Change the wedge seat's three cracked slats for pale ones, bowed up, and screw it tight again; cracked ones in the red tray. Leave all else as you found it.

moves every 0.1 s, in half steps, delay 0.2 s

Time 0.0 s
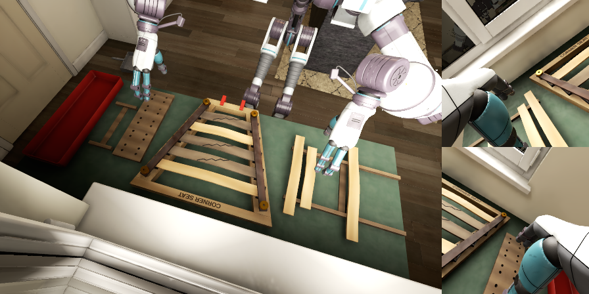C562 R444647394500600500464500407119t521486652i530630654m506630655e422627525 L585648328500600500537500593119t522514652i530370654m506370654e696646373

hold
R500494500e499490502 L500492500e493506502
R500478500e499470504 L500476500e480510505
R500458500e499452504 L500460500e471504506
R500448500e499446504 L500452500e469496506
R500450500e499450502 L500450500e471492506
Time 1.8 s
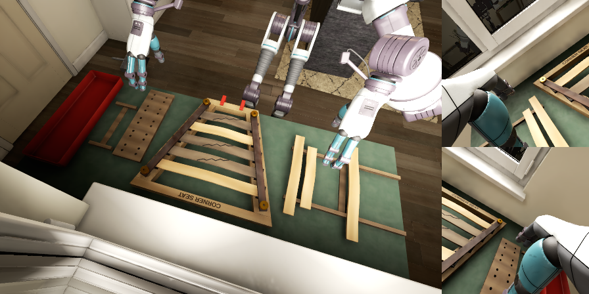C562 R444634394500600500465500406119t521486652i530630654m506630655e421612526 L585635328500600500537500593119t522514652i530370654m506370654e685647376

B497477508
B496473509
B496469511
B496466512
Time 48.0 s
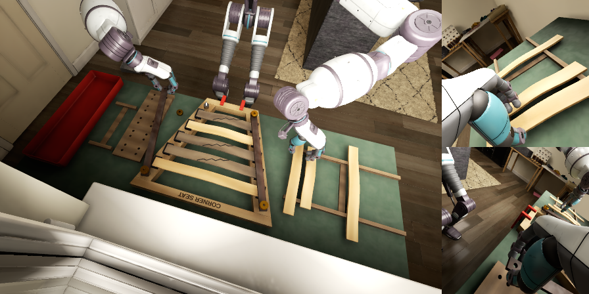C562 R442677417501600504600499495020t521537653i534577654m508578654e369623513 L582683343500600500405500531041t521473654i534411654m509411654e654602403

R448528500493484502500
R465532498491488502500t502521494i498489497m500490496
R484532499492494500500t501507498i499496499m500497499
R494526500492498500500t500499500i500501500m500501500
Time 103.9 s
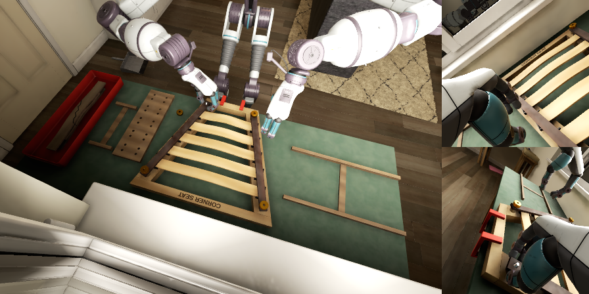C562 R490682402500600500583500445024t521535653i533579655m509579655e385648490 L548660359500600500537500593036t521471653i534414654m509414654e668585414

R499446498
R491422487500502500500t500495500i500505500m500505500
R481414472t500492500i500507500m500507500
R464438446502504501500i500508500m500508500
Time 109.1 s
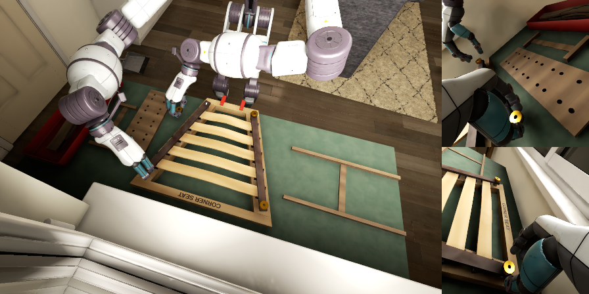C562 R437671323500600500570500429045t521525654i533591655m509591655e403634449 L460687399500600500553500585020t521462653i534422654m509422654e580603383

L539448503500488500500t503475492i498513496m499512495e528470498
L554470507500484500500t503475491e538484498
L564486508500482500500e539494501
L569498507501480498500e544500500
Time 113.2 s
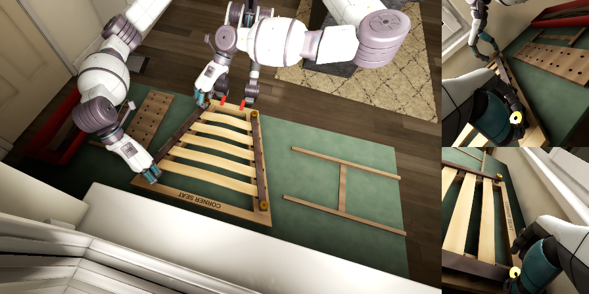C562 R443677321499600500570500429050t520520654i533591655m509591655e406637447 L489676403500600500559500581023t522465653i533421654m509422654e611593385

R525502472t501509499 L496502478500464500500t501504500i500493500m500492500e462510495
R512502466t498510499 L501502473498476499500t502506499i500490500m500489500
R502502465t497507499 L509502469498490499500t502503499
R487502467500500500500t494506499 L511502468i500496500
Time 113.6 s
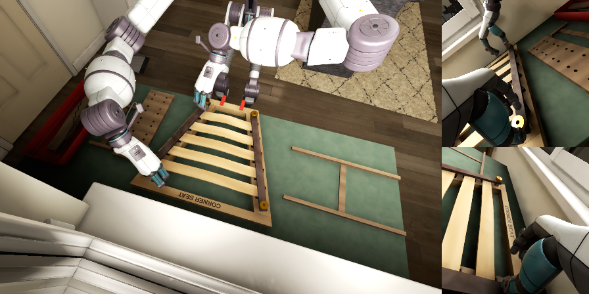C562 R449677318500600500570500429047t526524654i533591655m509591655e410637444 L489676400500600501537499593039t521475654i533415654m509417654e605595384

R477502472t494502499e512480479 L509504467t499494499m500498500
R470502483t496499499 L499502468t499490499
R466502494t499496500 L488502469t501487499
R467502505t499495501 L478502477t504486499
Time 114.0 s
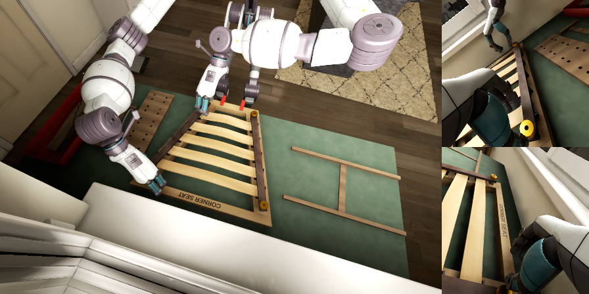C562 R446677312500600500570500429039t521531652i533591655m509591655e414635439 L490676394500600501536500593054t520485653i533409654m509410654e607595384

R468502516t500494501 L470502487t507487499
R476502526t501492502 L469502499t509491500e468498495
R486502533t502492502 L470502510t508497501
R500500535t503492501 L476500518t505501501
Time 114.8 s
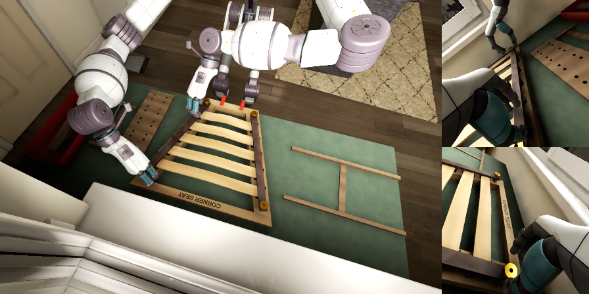C562 R440677320500600500570500428050t521521654i533591655m509591655e407636446 L482676394500600500536500593038t525468652i533409654m509409654e600596383

R533500493t501503500 L522502523t494510501e512498501
R532498482t500505499 L532502513t493511501e522494502
R524498474t499506499 L534502504t491510500e526492503
R511500468t497507499 L532504489t490506500
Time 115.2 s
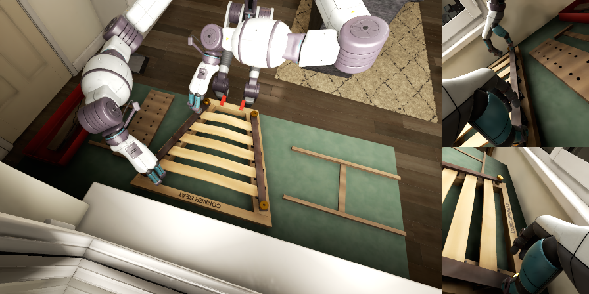C562 R446678321500600500570500428051t524519654i533591655m509591655e407638447 L483676398500600500535500594042t527472653i533409654m509409654e599596383

R502500463t495507499 L526502481t491500499
R485502466t494505499 L518502474t494496499
R475502472t493502500 L508502471t498494500
R467502484 L498502472t501494500
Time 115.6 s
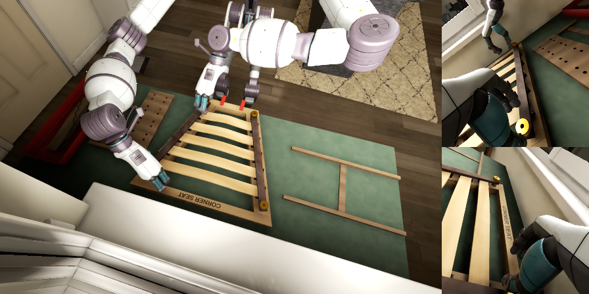C562 R449677314500600500570500428043t524527653i533591655m509591655e412636441 L490676397500600500535500594052t517482653i533409654m509409654e605595384

R466500494t498498501 L489500474t503494500
R467500507t499495501 L480500482t505494500e484496497
R470500516 L474498490t506494500e476492495
R478502527t501493500e469502527 L469498499t508494500
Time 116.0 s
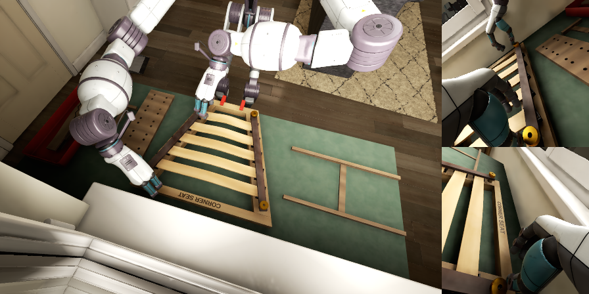C562 R443677311500600500570500429040t519531653i533591655m509591655e414634438 L489677391500600500536500593048t514478653i533409654m509409654e608595384

R486502533t502493500 L468500510t509497500
R498500535t503493500 L474500519t510500501
R511500534t505496501 L482500526t509504501
R524500526t504499501 L493502531t506506501
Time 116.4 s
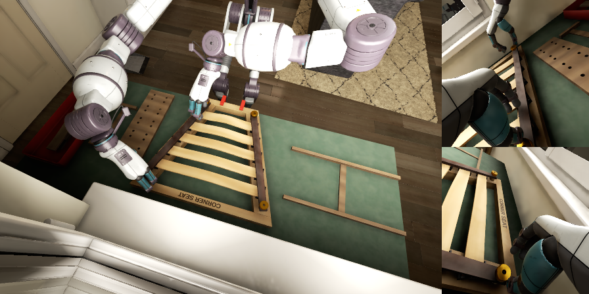C562 R439678316500600500570500429046t517524653i533591655m509591655e409634443 L483677391500600500536500593038t519468652i533409654m509409654e602594384

R530500517 L504502530t503508501
R534502504t502502500 L513502527t500509502
R533500493t502504500 L521502523t497509501
R530498482t501505499 L527502514t494509501e520496502
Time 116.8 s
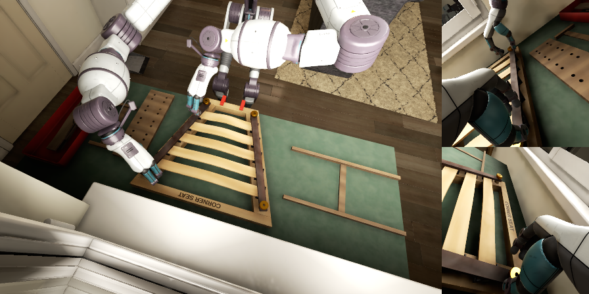C562 R443678322500600500570500428050t522520654i533591655m509591655e406637447 L482676396500600500536500593040t529470653i533409654m509409654e599596383

R524498474t499507499 L530504504t493507500e524494503
R511500468t498508499 L529502492t491504500e528494504
R500500465t496507499 L526502482t491500500e530496504
R485502466t494504499 L518502474t492496500e528498504
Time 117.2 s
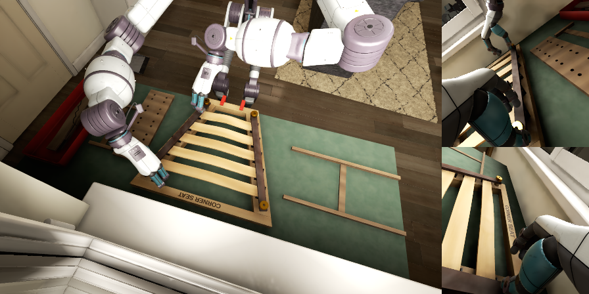C562 R449678318500600500570500428048t526522653i533591655m509591655e409637444 L487676399500600500535500594051t527481654i533409654m509409654e602596384

R475500470 L508502471t494492499e518496503
R468502482t494499500 L498502470t498490499e506496502
R464502494t496497501 L489500474t501490499e498496499
R465502507t497496501 L478500481t504491499e484498497
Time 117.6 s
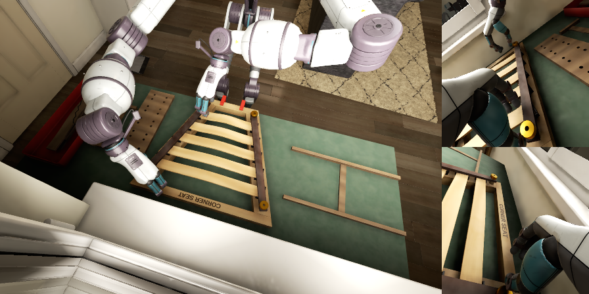C562 R446678312500600500570500428040t522531652i533591655m509591655e414635439 L490677394500600500536500593052t516482654i533409654m509409654e607595384

R470500516t500494501 L474500490t506493500
R478500527t501495501 L471500498t508495500
R489500532t502495501 L471500508t508498501
R501500534t503496501 L476500520t508501501
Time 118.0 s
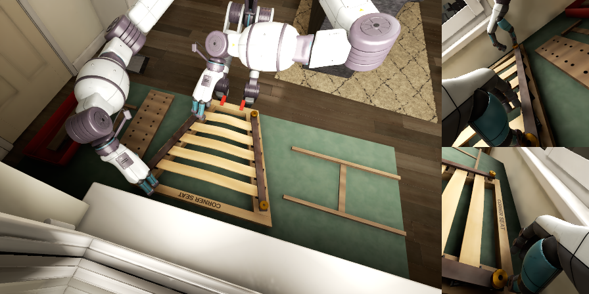C562 R440678313500600500570500429043t518527653i533591655m509591655e412634440 L486677390500600500536500593041t515471652i533409654m509409654e605595384

R508500531t504501500i500498500m500498500 L484500527t506504501
R506500523i500495500m500495500 L494502529t504506501
R496500515m500495500 L502502530t502508501e488498499
R490500512i500495500m500495500 L513502527t499510501
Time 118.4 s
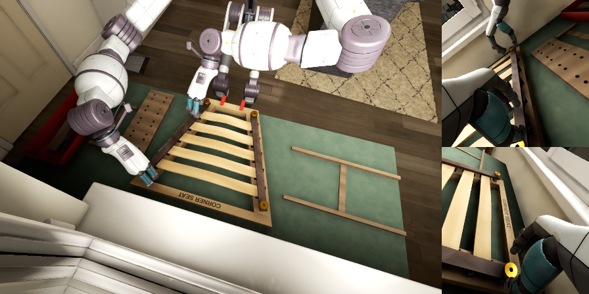C562 R439678320500600500570500429046t519523654i533590655m509590655e407636446 L482677393500600500536500593037t524467652i533409654m509409654e600596383

R488500513i500495500m500495500 L521502523t496511501
Ri500495500m500495500 L527502514t494511501
Ri500495500m500495500 L532502505t492509501
Ri500495500m501495500 L531502492t490505500
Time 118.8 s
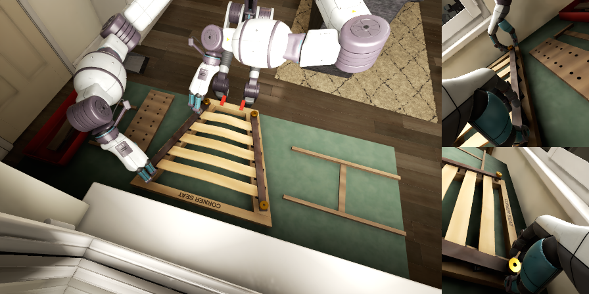C562 R437678323500600500570500428037t521526653i533583655m509583655e405637449 L484677398500600500535500594043t529473653i533409654m509409654e600596383

Ri500495500m501495500 L528502483t490500499
Ri500494500m500494500 L519502476t492496499
Rt501505499i500498499m500498499 L508502473t495493499e516490503
Rt501514497i499495498m499495497 L498500472t499492500
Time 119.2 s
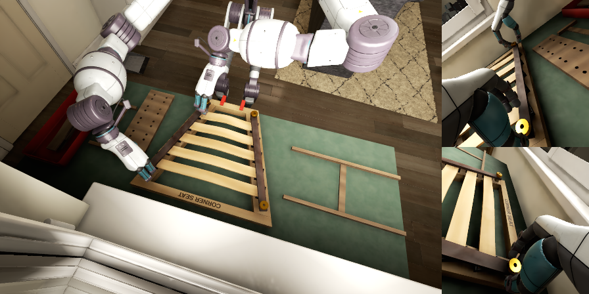C562 R438678323500600500570500429031t521526653i533578655m509578655e405637449 L490677396500600500535500594054t520484654i533409654m509409654e605596384

R498502501500506500500t502525494i499490496m499491495 L489498474t501491500
R499502502500536500500t503529491i498486495m499487493e502538521 L482500482t504491500
R501500502500570500500t503525492m499487494e517576534 L476500489t506492500
R501500502500588500500t503526492i497485495m499485494e543600531 L476500497t507494500
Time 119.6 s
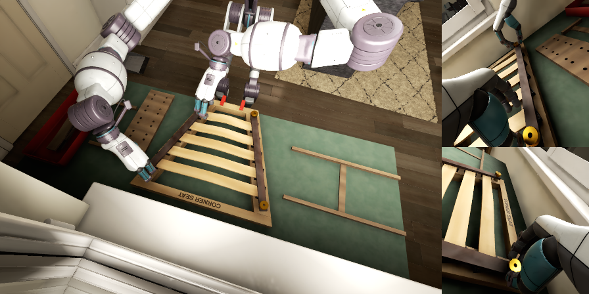C562 R438678322500600500567500426020t522536652i534576654m509576654e405637449 L489677391500600500536500593048t514478653i533409654m509409654e607595384

R501500502500594500500e546584522 L476500505t508497500
R501500502500596500500t504525492 L478502512t508500500
R502500501499600502500 L480500519t508503501
R502500501499594502500 L485500525t506506501
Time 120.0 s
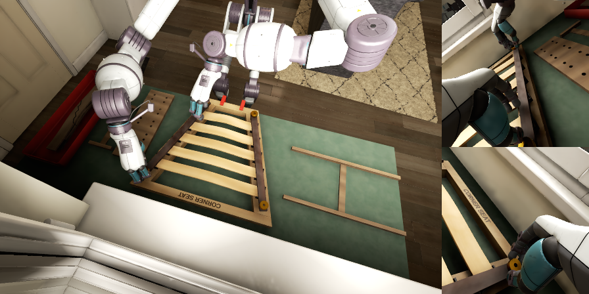C562 R438678323501600501512501401019t521536652i533576654m508576654e411653455 L484677390500600500536500593038t519468652i533409654m509409654e603595384

R503500503499560504500 L493502531t504508501
R501500502499524504500 L504502530t501509501e492502500
L513502529t499511501e500498500
L520502524t495511501e510498501
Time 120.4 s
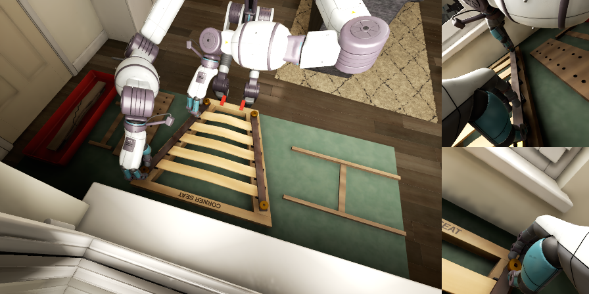C562 R438678322500600500461500408019t519536652i533575654m508576654e418659453 L482677395500600500536500593038t527468652i533409654m509409654e599596383

L527502514t493510501e522500502
L530502504t492508501e526498503
Rt507525492m500484493 L521502500t491503500
Lt491498500
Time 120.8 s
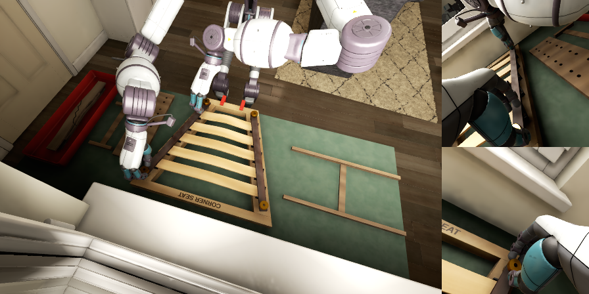C562 R438678322500600499460499408019t519536652i533575654m508576654e419659453 L485677398500600500535500594050t528480654i533409654m509409654e601596383

Lt493495499
R501500502 L502500501t494493499
Lt496492499
Rt508525492 Lt498491499
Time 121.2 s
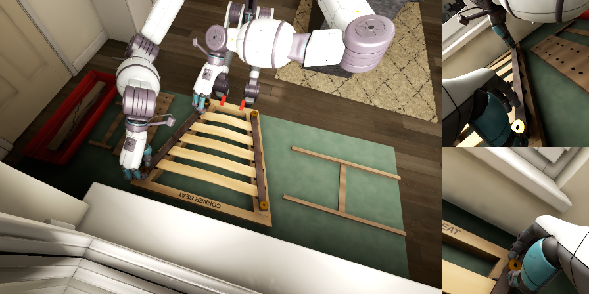C562 R438678322500600499460499408019t519536652i534575654m509577654e419659453 L487677398500600500535500594053t520483654i533409654m509409654e603596384

Lt499490499
Lt500489499
Rt504513497i499492498m499491497 L506500493t501488499
R501498502t499500500i500499500m500499500 L515500485t501487499
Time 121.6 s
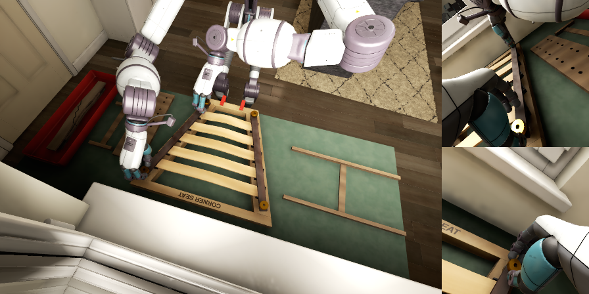C562 R438678323500600499460499408019t520536652i534575654m509577655e419659453 L487677399500600500536500593051t518481653i533409654m509409654e603596384

Rt499499500i500501500m500501500 L517500478t502486499
L512500472t502485499
R501500502t500499500i499500499m500500499 L501500469t504485498
Rt500499500i499500499 L490500468t506486498
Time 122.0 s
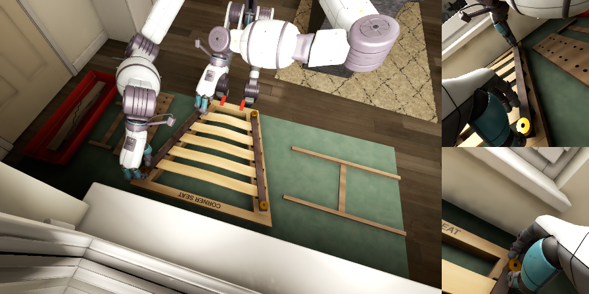C562 R438678323499600499460499408023t519535652i534578655m510579655e419659453 L490677396500600500536500593049t517479653i533409654m509409654e606596384

R499500502502480499500t500495500i499504499m500503499 L482498474t507489499e488494499
R499500502502444499500t501495501i500508500m500507499 L475500485t505496500e478492496
R498498501500416500500t502496501i500509500m500508499 L473500494t503502501
R498500501500406500500t502499501i500505501m500504500 L470502502t500509501
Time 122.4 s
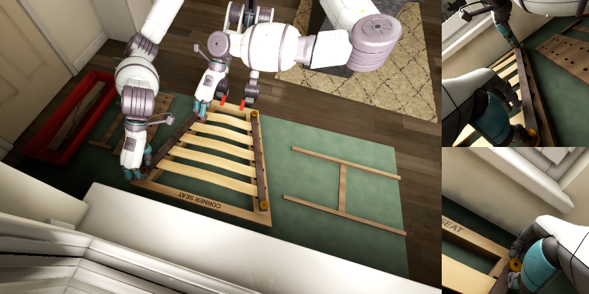C562 R438678323500600501469500405028t519532652i533580654m510581655e418659453 L488677390500600500536500593034t522464652i533409654m509409654e607595384

R496500499501406498500i500501500 L474500511t498510501
R499500498501404496500i500498500m500498500 L478500519
R499498498499424496500t500504500m500498500 L485500529t499507501
R501500498499460498500t500505500i500496500m500495500 L496500534t499508501
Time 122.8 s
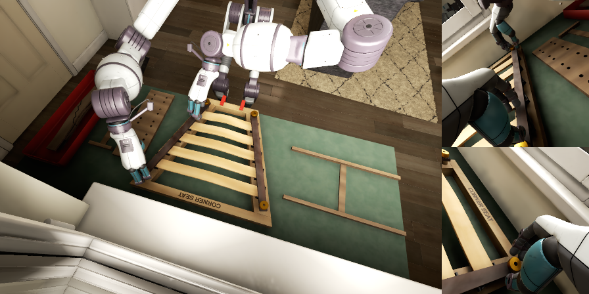C562 R438678323499600501533501406036t521530653i533587654m510587654e411653455 L482677391500600500535500594039t522469652i533409654m509409654e601595384

Ri500496500 L508500536t499510501e498502499
Rt500504500i500496500m500495500 L520502531t498511501e508496500
Rt500503500i500496500m500495500 L531502523t496510501
Rt500503500i500496500m500495500 L537502511t496507500
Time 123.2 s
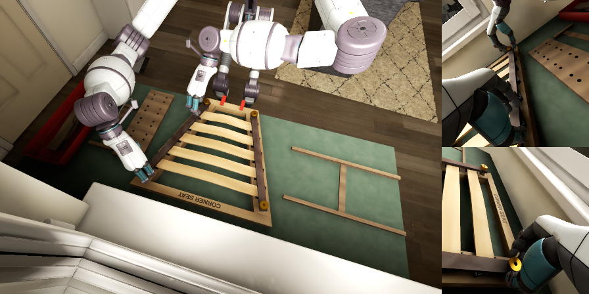C562 R437678323500600500556500417027t521535653i533583654m509582654e411649451 L482677397500600500535500594042t524472653i533409654m509409654e598597383

Rt500499500i500495500m499500500 L537502496t495504500
Rt501510497i499496499m499495498 L532502484t497500499
R502502501500520500500t503523493i499492497m499490496e512524508 L523500479t498498500
R501502502500554500500t503525492i499492497m500489496e519548520 L514500475t499496500
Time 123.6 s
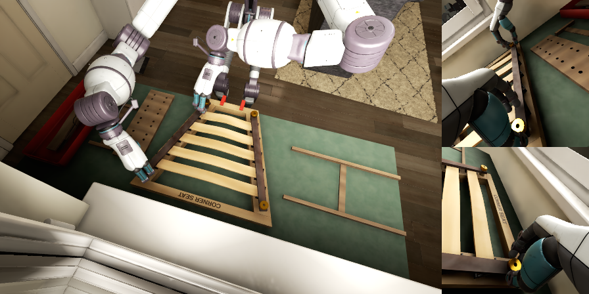C562 R438678323500600500556500417024t521535653i534579655m509580655e411649451 L488678398500600500535500594052t521482654i533409654m509409654e603596384

R502500501500582500500t503523493 L506500473t500495500e514492502
R502500499500596500500t505524492i498490497m499488495 L498500472t501493500e502490501
R502500499498596501500t508528490i497488496m499485493 L487498473t502493500
R502500501498568501500 L477500479t503493499
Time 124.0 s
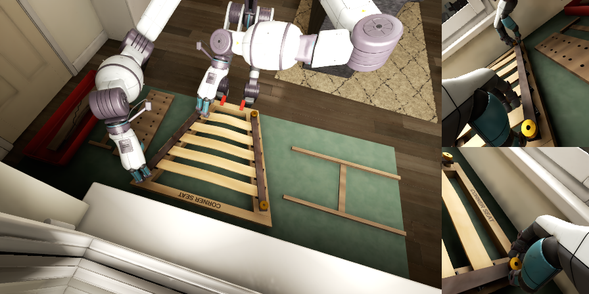C562 R438678323500600501519501402019t517539652i534578654m509579655e414656454 L491678393500600500535500593050t518480653i533409654m509409654e608596385

R500500500499532502500t512528490 L471500485
Ri498491497 L466502496t505496500
L464502508t505499500
Rt514528490m498483493 L470500518t505501501e464504496
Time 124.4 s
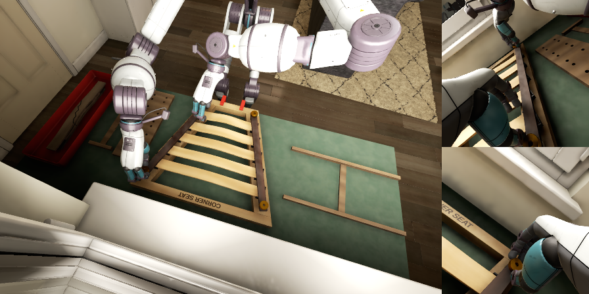C562 R438678323500600500480500402018t514539652i534576653m510580654e418660455 L487677389500600500536500593042t518472652i533409654m509409654e606595384

L478500527t504503501e466498496
Rt515528490i498490497 L489500532t502504501
L500502535t501505501
R498498499 L512500531t499506501
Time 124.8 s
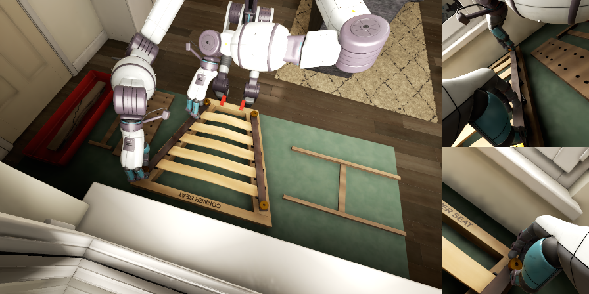C562 R438678323500600500481500402018t515540652i534577654m508580654e418660454 L481678393500600500536500593040t524470653i533409654m509409654e599595383

Rt514528490i497488496m500486494 L522500525
L529500515t497504500
L534502506t496503500e530492503
L535502493t494502499
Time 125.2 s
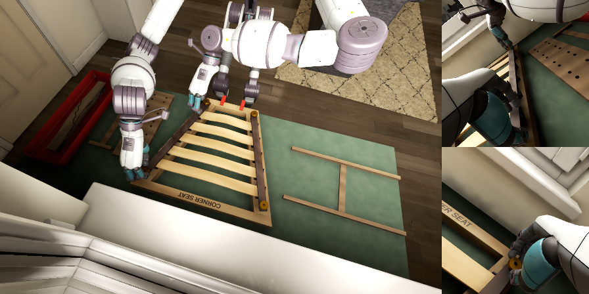C562 R438678323500600500481500402018t517540652i535578654m508578654e418660455 L484677399500600500536500593045t526475654i533409654m509409654e599597383

L532500484t493500499
Rt515528490i496487495 L515500498t494497499
L496500522t497498499
L490500528t501499500i500503500m500504500
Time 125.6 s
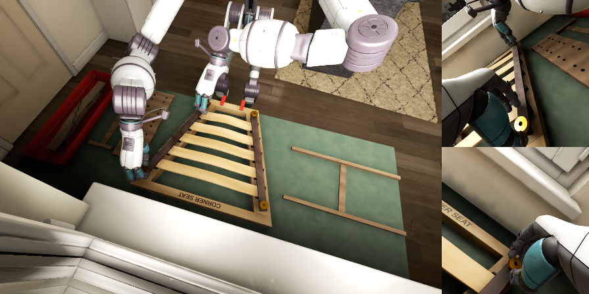C562 R438678323500600500481500402018t517540652i535578654m508578654e418660455 L490678398500600500535500594049t520480653i533409654m509409654e605596384

L495500517t502500500i500504500
L502502507i500504500m500504500
Li500504500m500504500
Li500504500m500504500
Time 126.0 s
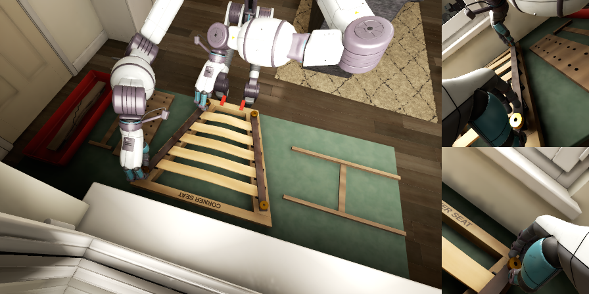C562 R438678323500600500481500402018t519539652i534579654m508578654e418660454 L489678402500600500535500594044t520478653i533412654m509413654e603597384

Li500504500m500504500
Li500504500m501504500
Li500504500m501504500
Li500504500m500504500
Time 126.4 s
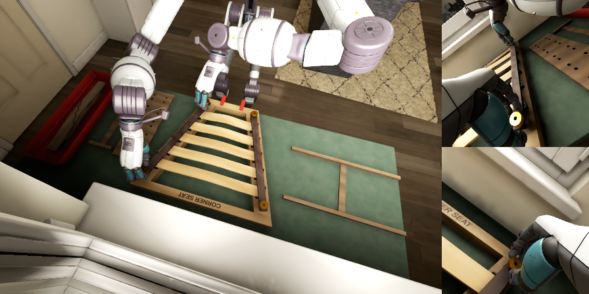C562 R438678323500600500481500402019t519539652i534579654m508578654e418660454 L489678402500600500535500593039t521477653i533417654m509417654e603597384

Li500504500m500504500
Rt515529489i497486495m500487494 Li500504500m500504500
L499500502500502500500i500504500m500500501
L501500502500534500500i500502500m500499500e534478504
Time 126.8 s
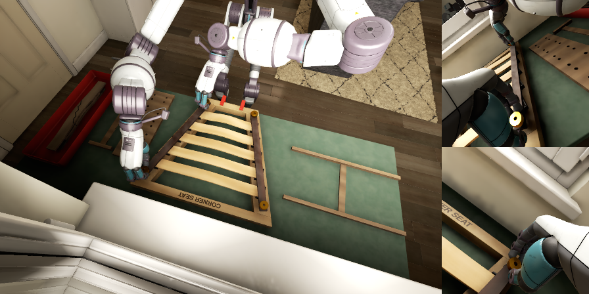C562 R438678323500600500481500402019t519539652i534579654m508578654e418660454 L489678402500600500535500593035t521477653i533422654m509422654e603597384

L502502501500578500500t501492499i500502499m500503498
L504500499500600500500t502481497i499506497m499509496e589446517
L504500499502602501500t502471494i498512496m499514495
L502498501502592501500t502473492i498514495m499514494e546430513
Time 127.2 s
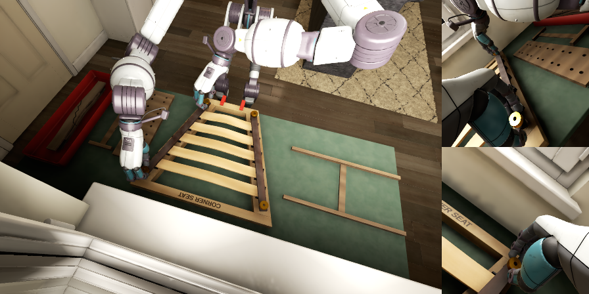C562 R438678323500600500481500402019t521539652i534579654m508578654e418660454 L489678402501600500565500576030t521474652i534423654m509422654e610593385

L501498502504578501500t502477493i498517495m499515494
L501498502504568501500t501477493e491416504
L501498502504560501500i497517495
L502498501501540502500
